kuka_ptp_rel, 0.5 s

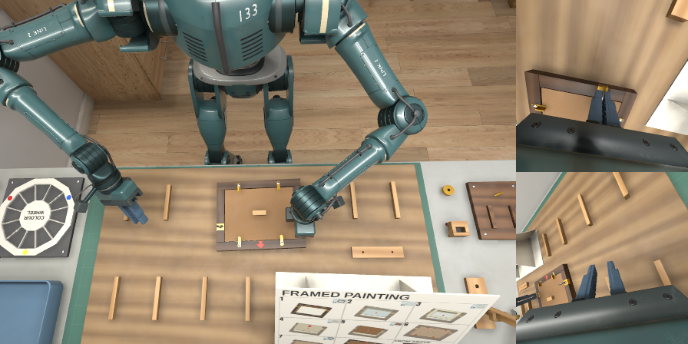R joints 94 70 -121 117 -123 32 79, 471 -257 105, 52 31 -80, -13 -89 -43, 20. L joints 58 39 -72 95 66 -89 -36, 469 184 52, 0 0 -100, 100 3 0, 3. Torso joints 427. Base. Camera 642 111 923, -35 -5 -94, -1 100 -5

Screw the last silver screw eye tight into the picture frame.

R: PTP_REL {A1 0.00, A2 -0.05, A3 0.00, A4 -0.06, A5 0.07, A6 0.00, A7 -0.03}
L: PTP_REL {A1 3.17, A2 0.62, A3 -4.72, A4 -0.41, A5 2.49, A6 2.79, A7 -48.52}
L: GRIP(0.2)
